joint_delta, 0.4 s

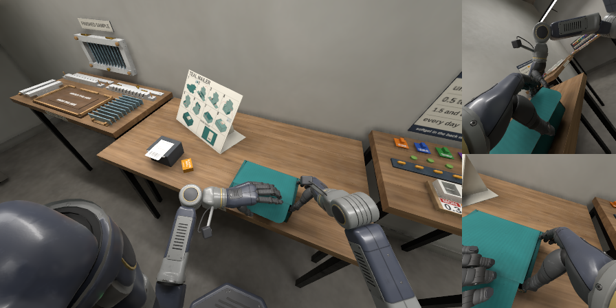R joints 49 30 -73 111 20 -75 52, 487 -84 88, 6 40 -91, 99 -14 0, 96, tips 17 -14 122, 21 104 125, 4 106 125, -12 107 122, -28 105 102. L joints 58 -11 -47 108 72 -81 -78, 393 16 103, 30 -64 -71, -29 64 -71, 96, tips 15 12 123, 21 -106 124, 4 -106 125, -12 -107 121, -28 -105 102. Torso joints 565. Base. Head 20 46. Camera 105 27 628, 66 24 -72, 34 -94 0

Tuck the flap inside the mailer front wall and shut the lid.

R503488488487486510497493t495507501i497487503r500500500l500500500 L479604447496533575589500t499500500i500500500m500500500r500500500 T499 B500500500 E499500
